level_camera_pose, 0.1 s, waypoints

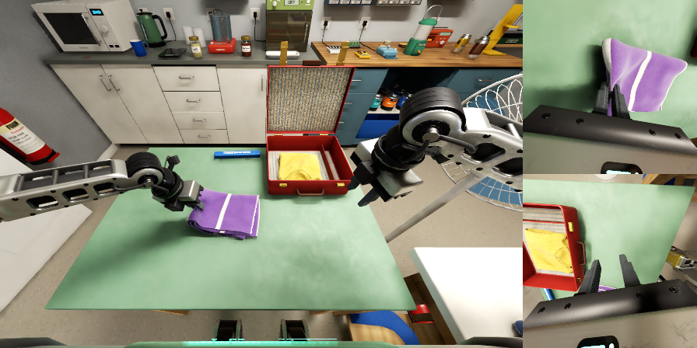R 226 334 234, 0 100 10, 28 9 -96, 34. L -195 469 281, 23 96 17, 97 -21 -10, 8. Base. Head 0 49. Camera 527, 0 75 66, 100 0 0
R557584308500600510528509404034 L451617320523596517597479490008 B500500500 E500500

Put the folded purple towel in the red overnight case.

R556584308498600510528510404034 L454608321524596517597478490006 E502499
